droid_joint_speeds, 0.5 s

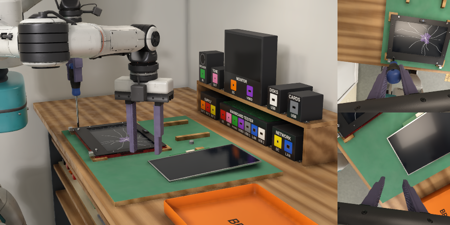R joints 104 71 -106 116 -87 85 -11, 395 -331 98, 0 0 -100, 82 -57 0, 50. L joints 119 38 -97 132 -65 83 112, 289 115 196, 0 0 -100, 36 -93 0, 31. Torso joints 334. Base. Camera 112 -1463 489, 28 93 -25, 96 -29 -2

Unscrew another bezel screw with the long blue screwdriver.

[0.00, 0.00, 0.00, 0.00, 0.00, 0.00, 0.00, 0.61, -0.26, 0.02, 0.26, -0.01, -0.09, 0.20, -2.10, 1.00, 0.000, 0.000, 0.000, 0.000]
